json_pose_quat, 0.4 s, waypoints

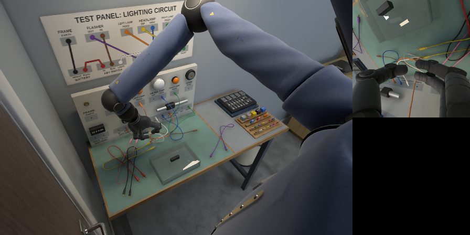R 746 -107 131, 7 -45 -89, 50 79 -36, 14, tips 0 -19 158, 15 18 160, -15 18 160. Base. Camera 110 247 912, 57 -47 -68, -62 -79 3
{"arm": {"position": [0.746, -0.107, 0.131], "rotation": [0.095, 0.242, 0.941, -0.215], "gripper": 0.014, "thumb": [0.000, -0.019, 0.158], "index": [0.015, 0.018, 0.160], "middle": [-0.015, 0.018, 0.160]}, "base": [0.000, 0.000, 0.000]}

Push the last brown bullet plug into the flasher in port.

{"arm": {"position": [0.722, -0.232, 0.137], "rotation": [0.019, 0.464, 0.873, -0.153], "gripper": 0.015, "middle": [-0.015, 0.017, 0.160]}}
